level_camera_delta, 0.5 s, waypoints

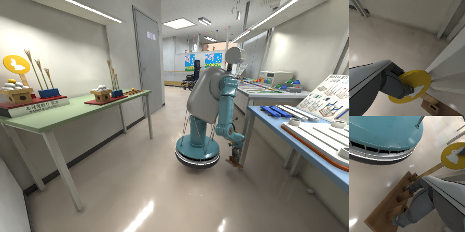R 537 773 906, 6 90 -44, 12 43 90, 78, tips 15 4 125, 21 97 127, 4 96 126. L 631 700 1205, -9 78 -61, -61 -53 -59, 4, tips 16 -38 124, 21 -56 125, 4 -57 125. Base. Camera 1036, -1 37 93, 100 1 0

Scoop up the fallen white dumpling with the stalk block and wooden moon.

R500499500500500500486t500515500i499496501m501489499 L500500500500500500496t502479491i499514495m500505498 B485500500
